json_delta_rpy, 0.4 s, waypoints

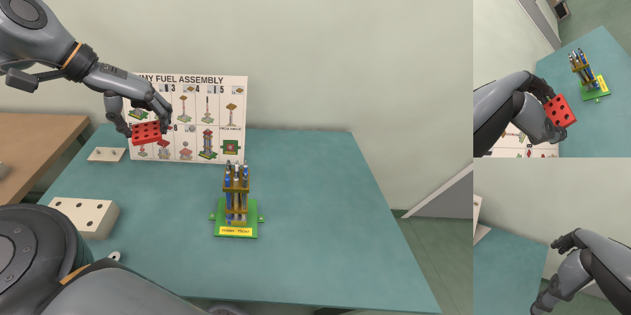R 502 -257 431, -5 26 -97, 99 17 0, 96, tips 17 -13 122, 29 106 123, 6 107 125, -18 107 121. L 361 337 289, -1 0 -100, -64 77 1, 53, tips 17 -12 124, 27 -82 124, 6 -82 124, -14 -43 56. Base. Head 22 47. Camera 123 30 563, 63 25 -74, 38 -93 0

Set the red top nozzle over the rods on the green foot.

{"right": {"position": {"x": 0.2, "y": -0.3, "z": -0.2}, "thumb": {"thumb_x": -0.1, "thumb_y": 0.1, "thumb_z": 0.0}}, "left": {"position": {"x": 9.1, "y": -151.2, "z": 0.3}, "rotation": {"roll": -0.6, "pitch": -0.2, "yaw": -15.0}, "grip": 0.40, "thumb": {"thumb_x": 2.1, "thumb_y": -16.3, "thumb_z": -1.5}, "index": {"index_x": -1.0, "index_y": 9.4, "index_z": -0.7}, "middle": {"middle_x": 0.0, "middle_y": 7.1, "middle_z": -1.9}, "ring": {"ring_x": 0.1, "ring_y": -0.1, "ring_z": 0.0}}, "head": {"pan": -0.1, "tilt": 0.0}}
